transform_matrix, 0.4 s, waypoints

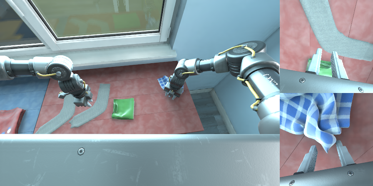R 492 -217 813, 0 0 -100, -51 -86 0, 44. L 391 300 923, 0 0 -100, 100 -1 0, 22. Base. Head 0 61. Camera 116 0 1550, 48 0 -88, 0 -100 0
right matrix: 0.859 -0.512 -0.001 0.492 -0.512 -0.859 -0.004 -0.217 0.001 0.004 -1.000 0.813; gripper: 0.044
left matrix: 0.005 1.000 -0.002 0.391 1.000 -0.005 -0.001 0.300 -0.001 -0.002 -1.000 0.923; gripper: 0.022
base: 0.000 0.000 0.000
head: 0.001 1.071

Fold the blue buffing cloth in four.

right matrix: 0.859 -0.512 -0.001 0.492 -0.512 -0.859 -0.004 -0.217 0.001 0.004 -1.000 0.811; gripper: 0.004
left matrix: 0.006 1.000 -0.003 0.391 1.000 -0.006 -0.001 0.300 -0.001 -0.003 -1.000 0.923
head: -0.001 1.071
